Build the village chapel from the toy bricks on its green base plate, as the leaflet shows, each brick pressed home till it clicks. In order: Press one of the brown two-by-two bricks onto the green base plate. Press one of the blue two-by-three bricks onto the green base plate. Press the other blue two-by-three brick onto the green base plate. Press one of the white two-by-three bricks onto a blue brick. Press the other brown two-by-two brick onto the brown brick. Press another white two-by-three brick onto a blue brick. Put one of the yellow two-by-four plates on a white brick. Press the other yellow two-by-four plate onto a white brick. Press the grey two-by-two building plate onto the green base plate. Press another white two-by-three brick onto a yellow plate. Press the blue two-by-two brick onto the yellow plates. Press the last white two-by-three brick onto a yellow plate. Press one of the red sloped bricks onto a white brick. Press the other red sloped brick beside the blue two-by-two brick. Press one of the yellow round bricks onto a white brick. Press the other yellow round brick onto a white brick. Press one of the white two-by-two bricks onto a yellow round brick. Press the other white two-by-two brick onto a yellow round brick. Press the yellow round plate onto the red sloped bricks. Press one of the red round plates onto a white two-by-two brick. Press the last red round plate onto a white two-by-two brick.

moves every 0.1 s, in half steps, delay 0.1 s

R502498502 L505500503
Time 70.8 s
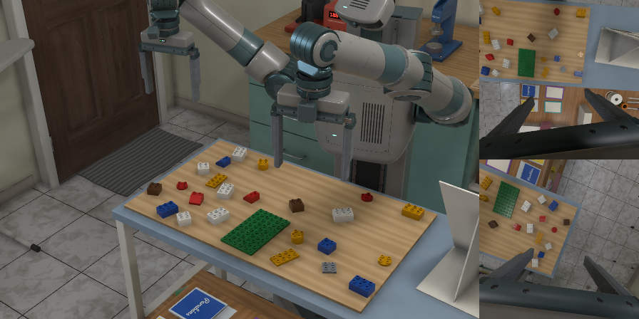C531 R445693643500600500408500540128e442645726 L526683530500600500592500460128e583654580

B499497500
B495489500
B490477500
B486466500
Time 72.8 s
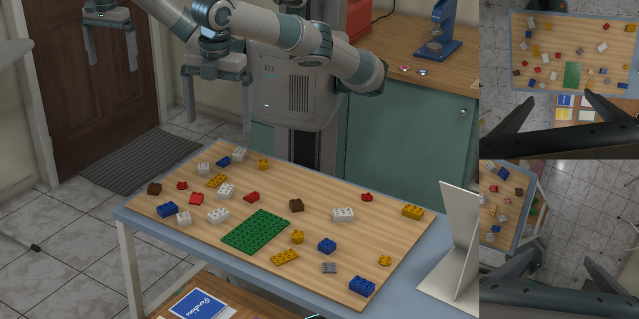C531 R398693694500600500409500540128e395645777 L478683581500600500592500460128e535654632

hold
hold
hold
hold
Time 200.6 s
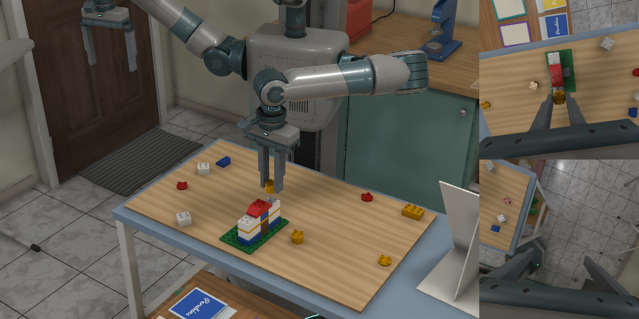C531 R397693695500600500409500540128e394646778 L508728584500600500422500562030e589665610

hold
L500516502
L500532502
L502536502
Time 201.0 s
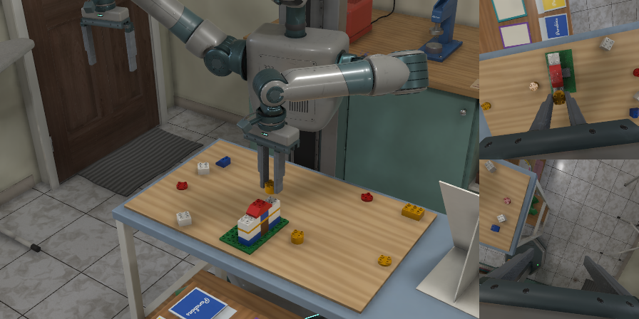C531 R397693695500600500409500540128e394646778 L508729583500600500422500563030e589665610

L502524500
L502514498
L500510500
L498506500
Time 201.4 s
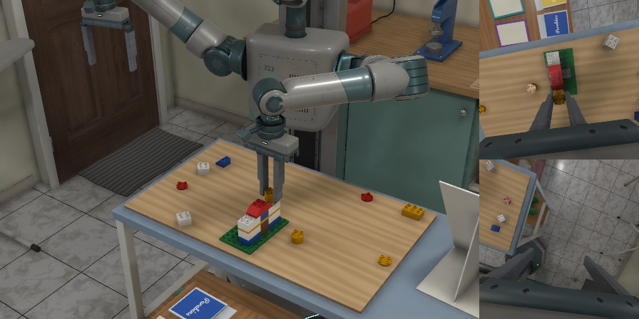C531 R397693695500600500409500540128e394646777 L507734583500600500422500563030e589668609

hold
L500502500
L502502498
L503502495
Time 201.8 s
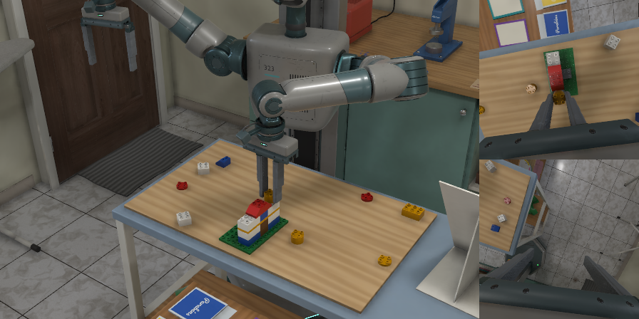C531 R397693695500600500409500540128e394646777 L507735583500600500422500562030e589668608

L505502495
L506504497
L504508501
L502516502
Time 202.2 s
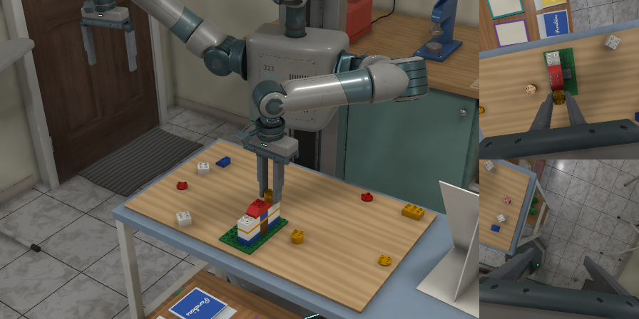C531 R397693695500600500409500540128e394645777 L507735583500600500422499563030e589669608

L502526502
L504526501
hold
L504522501
hold
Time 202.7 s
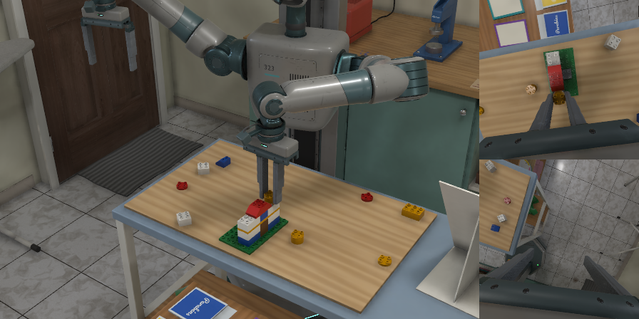C531 R397693695500600500409500540128e394645777 L507736583500600499422500563030e589669608

hold
L504512501
L504504501500500500520
L504502501
L502498502500500500500
L503492504
